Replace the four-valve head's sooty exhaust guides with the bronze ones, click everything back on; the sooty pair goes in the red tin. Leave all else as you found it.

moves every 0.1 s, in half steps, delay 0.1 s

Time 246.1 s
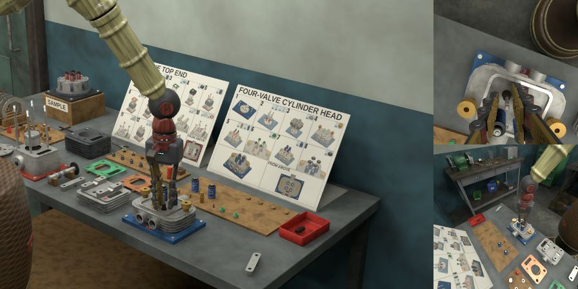C522 R472711653500600500404500527022e409558640

hold
hold
hold
hold
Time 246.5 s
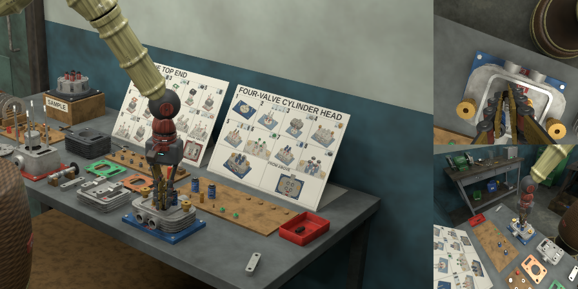C522 R472711653500600500404500527008e409558640

hold
hold
R500494498
R500492498
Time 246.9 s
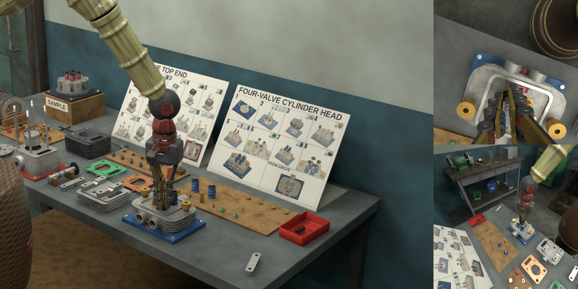C522 R472712653500600500404500527007e409558640

R500488498
R500482498
R500474498
R498466498
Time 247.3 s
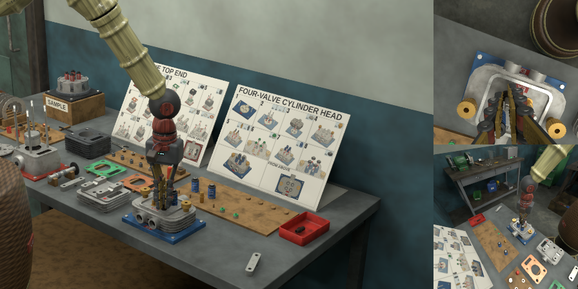C522 R472710653500600500404500527007e409558640

R498466498
R498458498
R500444500
R498432498
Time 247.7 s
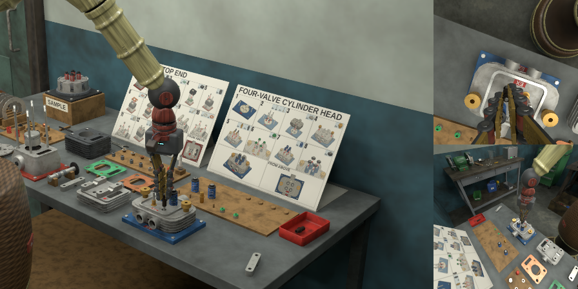C522 R473703653500600500404500527007e405554639

R502426496
R534442491504506500500
R575462484508512498500
R601486479512514498500
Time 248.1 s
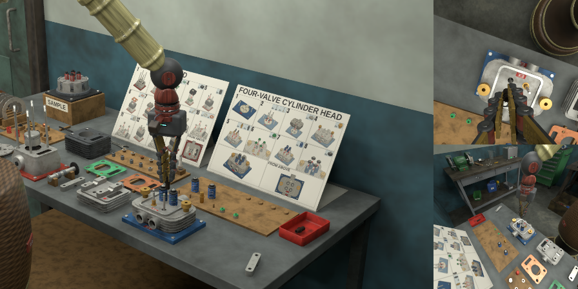C522 R477690652501600501404500529007e400549637

R611498478512514496500
R607504478510514494500
R605502479510514492500
R603504479510514492500
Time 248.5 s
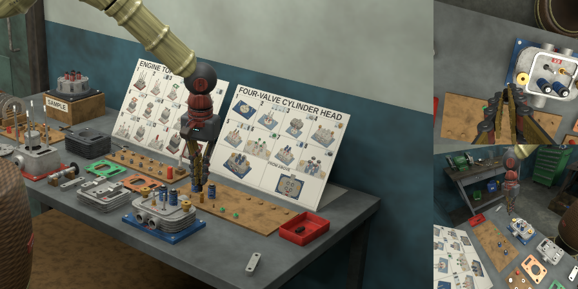C522 R499691648502600509408499538007e412556634

R605506479510514492500
R605510477510514492500
R607510480510514492500
R605512479510516490500
